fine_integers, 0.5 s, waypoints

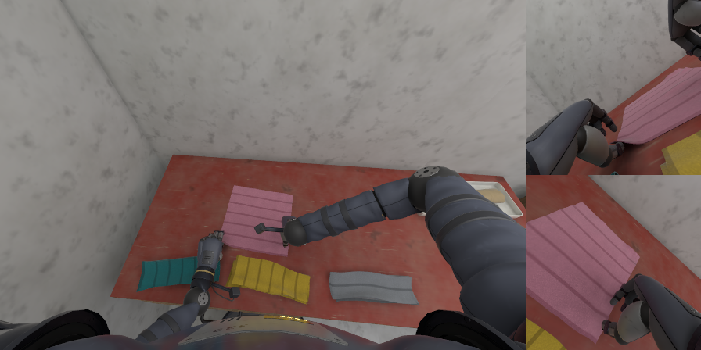R 383 -81 838, -24 2 -97, 97 -9 -24, 15, tips 15 25 125, 15 68 125, 6 43 72, -10 40 65, -21 39 59. L 384 151 830, 64 -5 -76, -76 7 -65, 9, tips 15 -29 124, 16 -64 125, 7 -43 74, -10 -41 63, -22 -39 57. Base. Head 0 54. Camera 123 0 1596, 58 0 -81, 0 -100 0
38283,-8078,83755,-21786,-19914,2433,1528,1482,2529,12454,1516,6824,12546,617,4290,7203,-1001,4006,6524,-2126,3886,5860,38406,15077,82951,-17388,19030,-6933,948,1487,-2933,12445,1556,-6442,12520,662,-4320,7369,-1026,-4125,6284,-2172,-3918,5726,0,0,0,6,9485

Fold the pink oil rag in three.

38404,-8073,84211,-21789,-19913,2433,2156,1485,2168,12421,1512,7195,12558,617,4348,7395,-1005,4014,6610,-2087,3894,5867,37956,15226,83380,-17378,19030,-6934,2084,1491,-2134,12433,1466,-7187,12525,654,-4360,7377,-1023,-4030,6557,-2070,-3922,5888,2,0,1,-13,9478
